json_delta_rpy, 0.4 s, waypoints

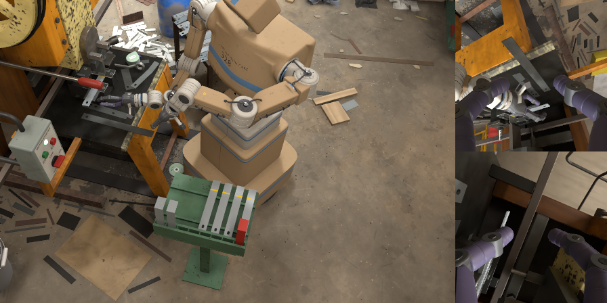R 530 -393 66, 76 -65 -3, 24 24 94, 36, tips 0 -27 146, 0 26 147. L 461 -65 175, 13 -46 -88, 99 11 9, 46, tips 0 32 146, 0 -31 147. Base. Camera 1111 885 1655, -42 -37 -83, -71 70 5

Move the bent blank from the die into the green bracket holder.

{"right": {"position": {"x": 11.4, "y": -27.7, "z": -34.4}, "rotation": {"roll": 3.9, "pitch": 0.4, "yaw": -1.9}, "thumb": {"thumb_x": 0.0, "thumb_y": -0.6, "thumb_z": 0.0}, "index": {"index_x": 0.0, "index_y": -0.5, "index_z": -0.1}}, "left": {"position": {"x": -0.1, "y": -0.1, "z": 0.1}, "thumb": {"thumb_x": 0.0, "thumb_y": 0.3, "thumb_z": -0.4}, "index": {"index_x": 0.0, "index_y": 0.2, "index_z": 0.1}}}
